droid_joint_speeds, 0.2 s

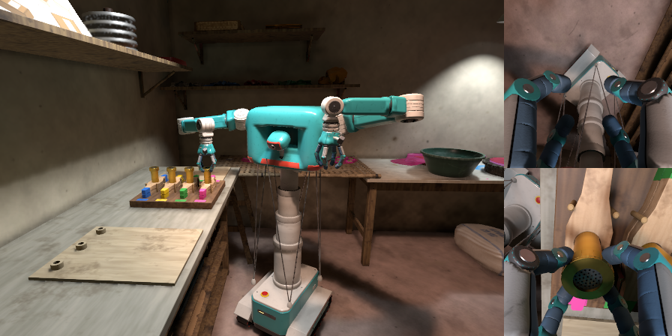R joints 58 68 -51 128 -94 96 -13, 360 -267 144, 1 0 -100, -12 -99 0, 38, tips 0 -26 122, 26 0 122, 0 25 122, -26 0 122. L joints 78 90 -62 128 -73 91 55, 341 332 239, -1 0 -100, 100 -4 -1, 45, tips 0 29 124, 30 0 123, 0 -29 123, -30 0 123. Torso joints 473. Base. Camera 1372 678 499, -80 -54 -25, -56 83 -1

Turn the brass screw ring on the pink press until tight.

[-0.05, -0.03, 0.06, -0.01, -0.01, 0.05, 2.00, 0.81, 0.000, 0.000, 0.000, 0.000, 0.000, 0.000, 0.000, 0.000, 0.000, 0.000, 0.000, 0.000, 0.00, 0.00, 0.00, 0.00, 0.00, 0.00, 0.00, 0.64, 0.000, 0.000, 0.000, 0.000, 0.000, 0.000, 0.000, 0.000, 0.000, 0.000, 0.000, 0.000, 0.000, 0.000, 0.000, 0.00]
